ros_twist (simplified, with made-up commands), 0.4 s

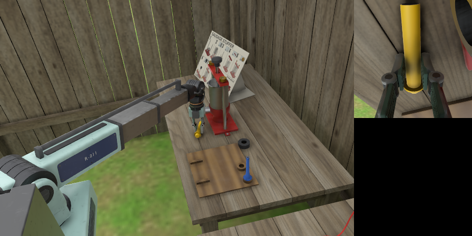R 606 -565 12, -8 3 -100, -38 -92 0, 20. Base. Camera -569 -367 936, 82 -7 -57, -17 -98 -13

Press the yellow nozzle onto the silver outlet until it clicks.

twist: {linear: {x: 0.020, y: 0.021, z: 0.076}, angular: {x: 0.04, y: -0.04, z: 0.51}}
gripper: {position: 0.000}
cmd_vel: {linear: {x: 0.000, y: 0.000}, angular: {z: 0.000}}
